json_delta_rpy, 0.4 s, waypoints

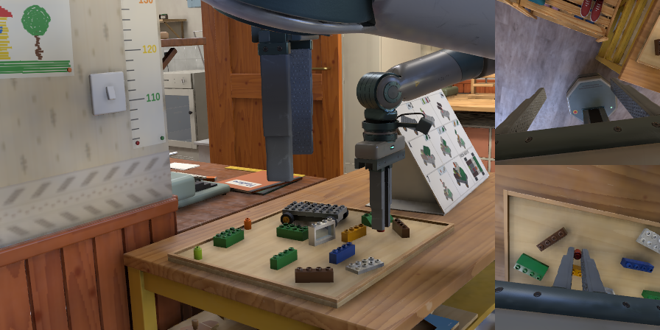R 441 -479 845, 0 1 -100, 40 92 0, 14. L 515 87 1090, 0 0 -100, 0 -100 0, 128. Base. Camera 404 717 1212, 24 -95 -20, -97 -24 -5

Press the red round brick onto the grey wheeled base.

{"right": {"position": {"x": 52.8, "y": -46.2, "z": 49.6}, "rotation": {"roll": -0.3, "pitch": -0.1, "yaw": -9.5}, "grip": 0.00}, "left": {"position": {"x": 0.0, "y": 0.1, "z": 0.0}, "rotation": {"roll": -0.1, "pitch": -0.1, "yaw": 0.0}}, "base": {"forward": -0.1, "left": -0.1, "turn_left": 0.0}}
